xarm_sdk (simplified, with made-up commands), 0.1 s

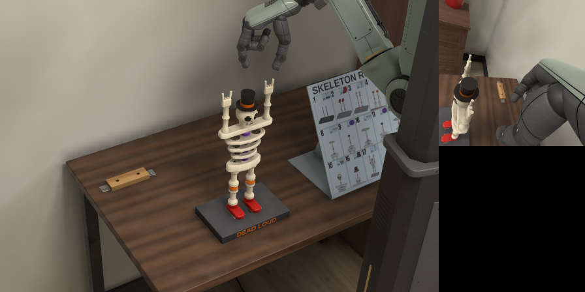R 310 244 383, -13 6 -99, 34 94 2, 31, tips 19 22 149, 20 91 150, 8 52 90, -13 49 80. Base. Camera -1049 777 1216, 76 -25 -60, -28 -96 3
arm.set_servo_cartesian([309.7, 244.4, 383.4, 179.1, -8.1, 160.5])
arm.set_gripper_position(228)
arm.move_thumb(19.2, 21.6, 148.7)
arm.move_index(19.7, 91.0, 149.9)
arm.move_middle(8.2, 52.3, 89.6)
arm.move_ring(-13.3, 48.7, 79.7)
base.move(0.0, 0.0, 0.0)

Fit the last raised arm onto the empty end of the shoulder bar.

finish()
